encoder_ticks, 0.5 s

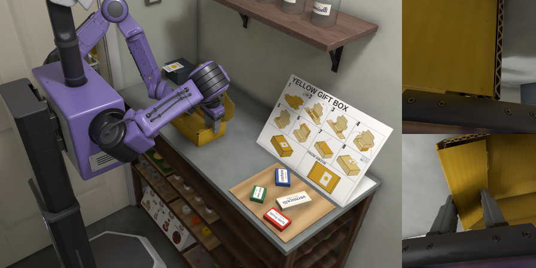R joints 125 19 41 100 -45 -54 70, 512 -82 61, 11 9 -99, -4 100 8, 40. L joints 131 2 26 120 -123 -47 154, 524 107 28, 68 2 -73, -2 100 0, 14. Torso joints 729. Base. Camera -228 -1040 980, 46 64 -62, 82 -58 1
3473,2260,2518,3190,1533,1429,2850,40,3543,2071,2347,3411,648,1512,3797,14,729,0,0,2048

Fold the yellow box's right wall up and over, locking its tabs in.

3557,2104,2397,3283,1203,1649,3143,40,3532,2068,2347,3406,638,1495,3813,12,729,0,0,2048
